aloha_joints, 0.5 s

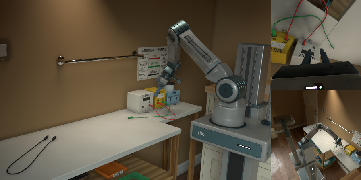R joints 86 48 -43 97 73 54 -107, -126 -571 900, 21 -39 -90, 86 50 -1, 30. Torso joints 512. Base. Camera 1317 569 1341, -72 -66 -22, -68 73 3
[1.503, 0.836, -0.749, 1.700, 1.281, 0.936, -1.864, 0.27, 0.512, 0.000, 0.000, 0.000]

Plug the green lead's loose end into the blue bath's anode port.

[1.390, 0.897, -0.642, 1.618, 1.192, 0.988, -2.048, 0.27, 0.511, 0.000, 0.000, 0.000]
